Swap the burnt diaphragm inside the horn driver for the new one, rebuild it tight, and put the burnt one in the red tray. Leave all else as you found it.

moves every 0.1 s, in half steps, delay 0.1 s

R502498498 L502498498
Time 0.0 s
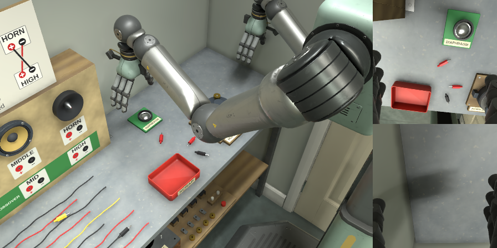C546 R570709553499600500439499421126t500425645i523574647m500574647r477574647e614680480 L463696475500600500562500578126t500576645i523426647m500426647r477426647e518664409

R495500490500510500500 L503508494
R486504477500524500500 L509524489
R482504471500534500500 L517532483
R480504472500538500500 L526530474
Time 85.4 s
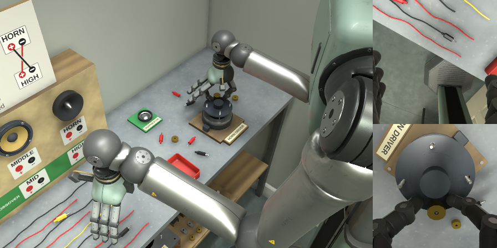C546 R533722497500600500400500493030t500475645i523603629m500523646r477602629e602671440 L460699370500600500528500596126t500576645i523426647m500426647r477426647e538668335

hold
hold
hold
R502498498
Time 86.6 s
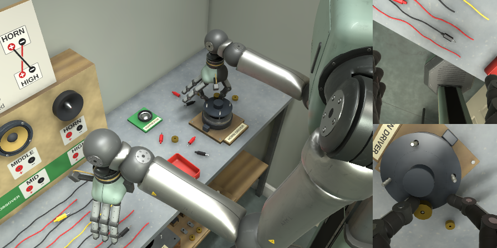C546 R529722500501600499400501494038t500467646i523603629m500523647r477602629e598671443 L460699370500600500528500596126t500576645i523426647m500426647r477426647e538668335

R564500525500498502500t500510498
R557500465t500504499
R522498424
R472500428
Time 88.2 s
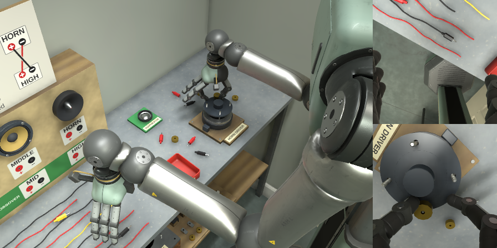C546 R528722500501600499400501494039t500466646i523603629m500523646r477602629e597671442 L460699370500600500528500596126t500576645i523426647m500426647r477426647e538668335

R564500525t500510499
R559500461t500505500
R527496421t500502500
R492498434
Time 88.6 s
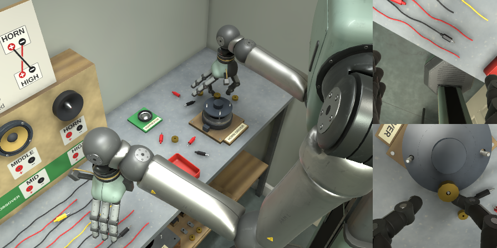C546 R537722502499600500400499494041t500475645i523603629m500534649r477602629e599671438 L460699371500600500527500596126t500576645i523426647m500426647r477426647e538668335

R471498484m500489498
R471500518
R489502533m500499499
R498500522
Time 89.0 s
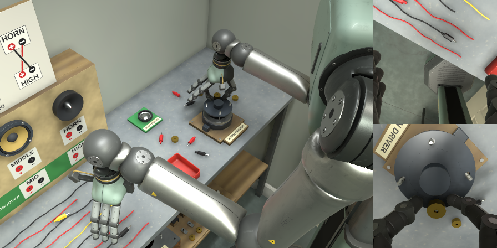C546 R533722499500600500400500494030t500475645i523603629m500523647r477602629e600671439 L460699370500600500528500596126t500576645i523426647m500426647r477426647e538668335

Rm500501500
hold
Rt500502500m500499501
Rt500505500m500496500
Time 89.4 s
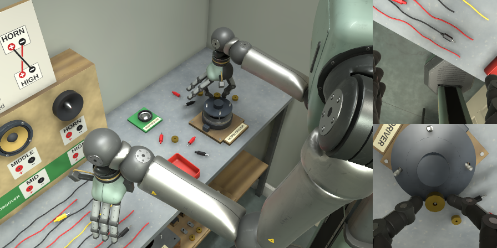C546 R533722501500600500400500494030t500475645i523603629m500523646r477602629e598671440 L460699371500600500528500596126t500576645i523426647m500426647r477426647e538668335

Rm500495500
Rt500503500m500497500
Rt500504499i500498501m500494498r500499501
Rt500507498i500495505m500489497r500494505
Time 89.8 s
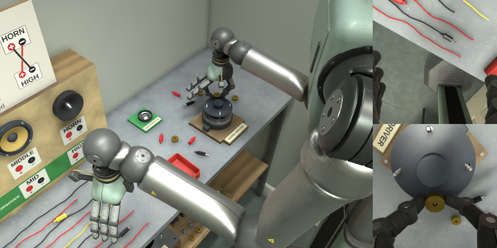C546 R532722501500600500400500494023t500479645i523603629m500520647r477602629e598671440 L460699371500600500528500596126t500576645i523426647m500426647r477426647e538668335

Rt500505498i500494505m500493497
Ri500494505m500493498r500494505
Ri500494505r500494505
Ri500494505r500494505
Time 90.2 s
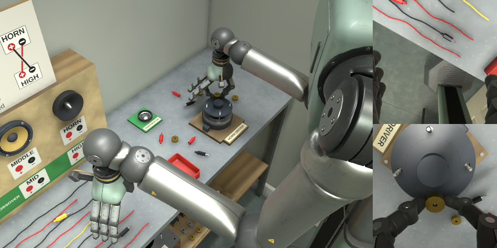C546 R532722501500600500400500494021t500480645i523597634m500519646r477596634e598671440 L460699371500600500528500596126t500576645i523426647m500426647r477426647e538668335

Ri500493505r500494504
Ri500496502r500498501
Ri500499500
R502498502i500498501r500498501
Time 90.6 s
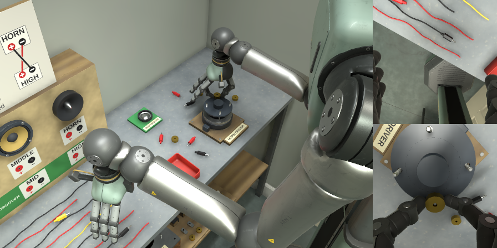C546 R532722501500600500400500494021t500480644i523590639m500519646r477591639e598671440 L460699371500600500528500596126t500576645i523426647m500426647r477426647e538668335

Ri500495503r500496503
hold
Rt500505498i500495503m500491497r500496502
Rt500507498i500495502m500489496r500498501
Rt500508498i500495502m500488496
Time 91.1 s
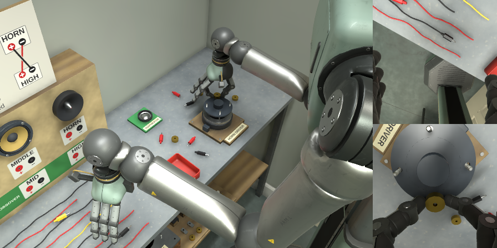C546 R532722501500600500400500494021t500480644i523585642m500519646r477586641e598671440 L460699370500600500528500596126t500576645i523426647m500426647r477426647e538668335

R502498502500492500500t500509497i500495502m500485495r500496502
R502498502500476500500t500510497i500496502m500484494
R500496502500452500500
R500496502500424500500r500496502
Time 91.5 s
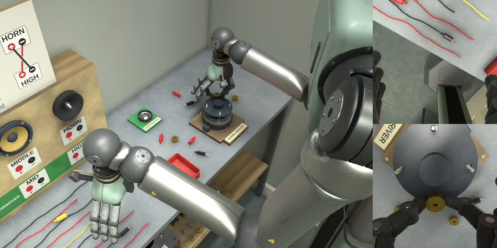C546 R533722501500600500402500481020t500481644i523579644m500518646r477583643e597671439 L460699370500600500528500596126t500576645i523426647m500426647r477426647e538668335

R502494502500418500500r500496502
R502490500500438500500e492500497
R500478500500468500500
R500464502500494500500
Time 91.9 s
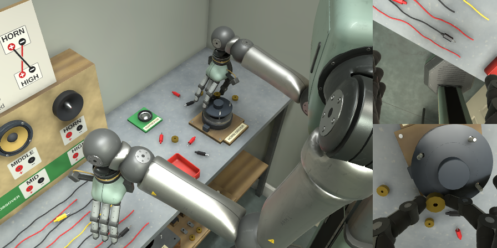C546 R533721501500600500421500439019t500481644i523578645m500518646r477580645e595671437 L460699370500600500528500596126t500576645i523426647m500426647r477426647e538668335

R497460514500512500500t500508497i500499500m500487495r500499500
R495466537500528500500t500504499m500492498
R493488555500536500500t500503499i500502499m500493498r500501499
R492518567500536500500i500504498r500504498
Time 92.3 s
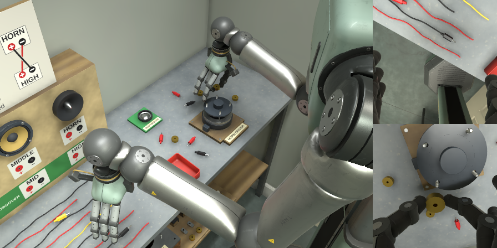C546 R532714505500600500417500444020t500481644i523577645m500518646r477578645e592671441 L460699370500600500528500596126t500576645i523426647m500426647r477426647e538668335

R490538569502536500500i500505498
R490546567502536502500t500505498i500504498m500492497r500504498
R491552563500536502500t500506498i500501500m500490497r500501500
R491554561500536500500t500507498i500498501m500489496r500498501
